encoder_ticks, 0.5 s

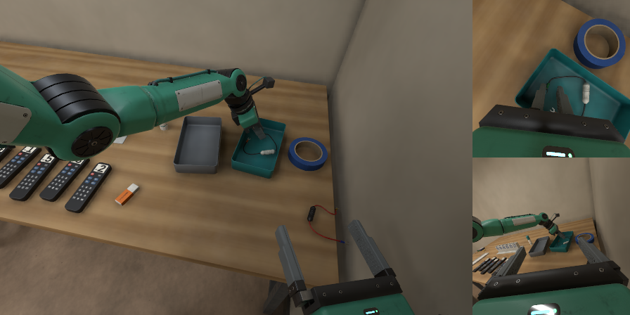R joints -7 14 -26 106 85 -29 114, 483 10 229, 54 84 -7, 82 -54 -17, 110. L joints 34 15 -6 41 40 -54 127, 740 342 24, 40 -28 -87, -58 -81 -1, 22. Torso joints 872. Camera 286 -7 568, 46 45 -76, 73 -68 3
1970,2213,1748,3256,3019,1715,3344,110,2437,2215,1977,2510,2503,1428,3489,22,872

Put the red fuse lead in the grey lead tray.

1970,2212,1748,3254,3022,1714,3340,110,2382,2247,1941,2675,2494,1356,3533,23,873
